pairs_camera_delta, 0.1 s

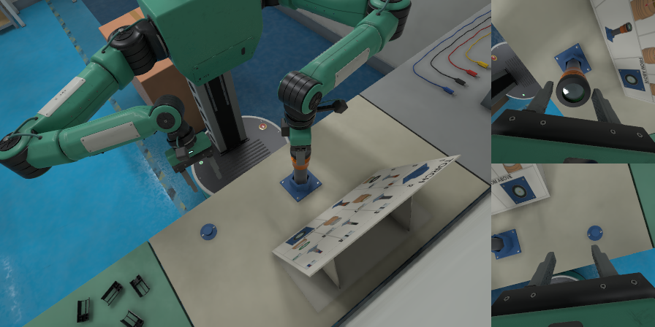R -106 45 811, 35 77 53, -86 49 -14, 61. L 145 -39 806, 15 53 84, -7 85 -52, 66. Base. Camera 868, -15 -53 -84

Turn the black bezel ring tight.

R: position x=+0 y=+0 z=+0 | L: position x=+1 y=+1 z=+0 rotation rx=+0.0 ry=+0.1 rz=+0.2 grip=-20 | base forward=+0 left=+0 turn_left=+0.0
